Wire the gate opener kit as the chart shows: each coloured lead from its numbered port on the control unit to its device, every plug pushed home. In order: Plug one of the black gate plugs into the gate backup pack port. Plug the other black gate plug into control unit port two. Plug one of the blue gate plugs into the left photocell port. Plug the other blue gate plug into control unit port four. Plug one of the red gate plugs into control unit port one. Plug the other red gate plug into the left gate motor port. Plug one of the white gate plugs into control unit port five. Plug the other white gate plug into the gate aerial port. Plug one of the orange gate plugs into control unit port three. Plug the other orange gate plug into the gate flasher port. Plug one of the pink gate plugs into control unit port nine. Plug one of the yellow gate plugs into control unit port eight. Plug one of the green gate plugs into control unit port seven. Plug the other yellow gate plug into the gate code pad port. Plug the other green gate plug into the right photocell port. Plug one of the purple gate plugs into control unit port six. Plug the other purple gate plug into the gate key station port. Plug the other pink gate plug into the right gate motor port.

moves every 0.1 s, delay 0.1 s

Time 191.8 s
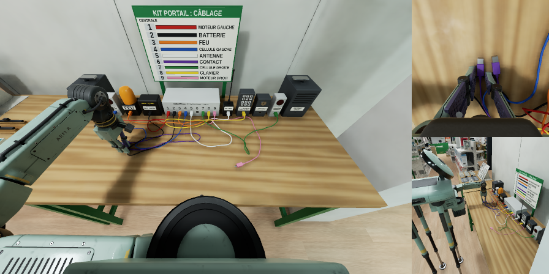C550 R412621336495600500511500599015e409566246 E500550

hold
hold
hold
R501493500
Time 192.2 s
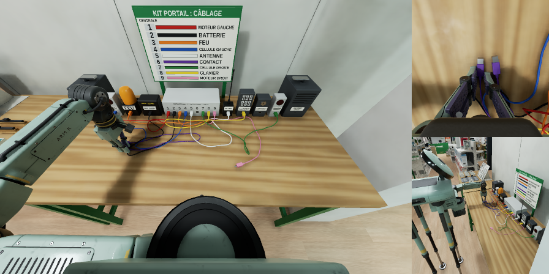C550 R412621336495600500511500599014e409566246 E500550

R502483501
R507471504500505500500
R515465507500512500500e503482509
R525467511500517500500e503483514
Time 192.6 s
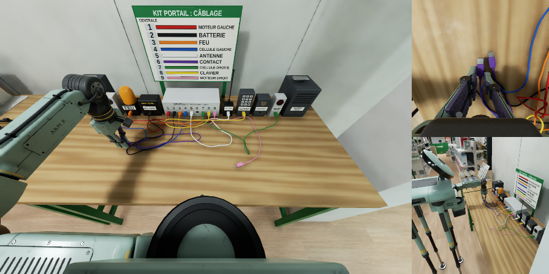C550 R417609338495600501522500597014e410561248 E500550

R534470515500521500500e503486519
R540477518500522500500e504488525
R543483520500522500500
R544491520500522500500
